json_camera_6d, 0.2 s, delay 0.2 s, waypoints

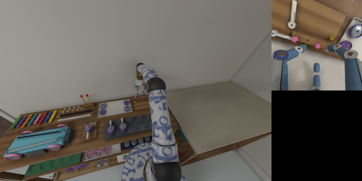R 35 8 884, -1 76 65, -100 2 -5, 61, tips 0 -39 147, 34 19 147, -33 19 147. Base. Camera 1484, 0 -75 -66
{"arm": {"position": [0.035, 0.008, 0.884], "rotation": [0.053, 0.648, -0.760, -0.998, 0.023, -0.050], "gripper": 0.061, "thumb": [0.000, -0.039, 0.147], "index": [0.034, 0.019, 0.147], "middle": [-0.033, 0.019, 0.147]}, "base": [0.000, 0.000, 0.000]}

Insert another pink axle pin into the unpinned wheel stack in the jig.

{"arm": {"position": [0.035, 0.013, 0.885], "rotation": [0.050, 0.651, -0.758, -0.999, 0.022, -0.047], "gripper": 0.056, "thumb": [0.000, -0.035, 0.147], "index": [0.031, 0.017, 0.147], "middle": [-0.030, 0.017, 0.147]}, "base": [0.000, -0.001, 0.001]}
